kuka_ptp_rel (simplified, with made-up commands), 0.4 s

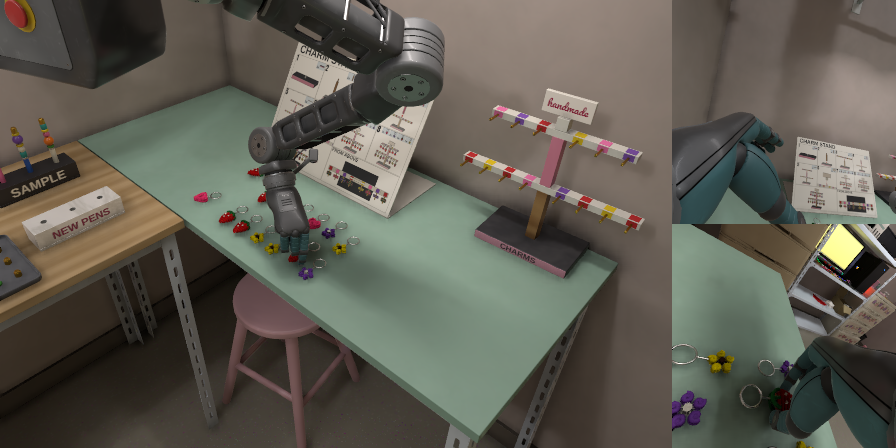R joints 48 51 -114 112 60 -85 -145, 167 -292 14, -1 -1 -100, -75 -67 1, 13, tips 15 29 124, 15 70 125, 6 44 68, -10 41 60. L joints -52 4 40 140 109 -69 -29, 242 253 328, 15 -84 -52, -92 7 -38, 96, tips 15 12 123, 21 -106 124, 4 -106 125, -13 -107 122. Torso joints 516. Base. Camera -551 -703 724, 72 33 -61, 41 -91 0

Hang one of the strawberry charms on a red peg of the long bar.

R: PTP_REL {A1 1.26, A2 1.71, A3 0.19, A4 3.00, A5 0.14, A6 -1.77, A7 0.73}
R: GRIP(0.0)
R: SET_middle({middle_x 0.0, middle_y 0.0, middle_z -3.2})
R: SET_ring({ring_x 0.0, ring_y 1.0, ring_z -1.5})
L: PTP_REL {A1 0.00, A2 -0.11, A3 -0.31, A4 0.05, A5 -0.19, A6 0.12, A7 -0.05}
